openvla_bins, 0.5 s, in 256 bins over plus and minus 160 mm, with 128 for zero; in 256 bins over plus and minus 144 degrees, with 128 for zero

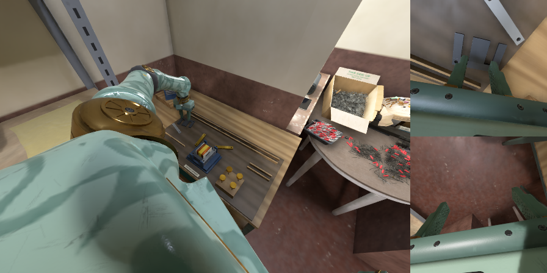R 375 366 291, 1 67 74, -51 -63 58, 110. L -120 -118 868, -1 67 74, -92 -29 26, 37. Base. Head 60 48. Camera 1438, 0 -67 -74

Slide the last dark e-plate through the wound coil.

128 128 128 128 128 128 255 130 143 143 128 128 128 86 128 128 128 128 128
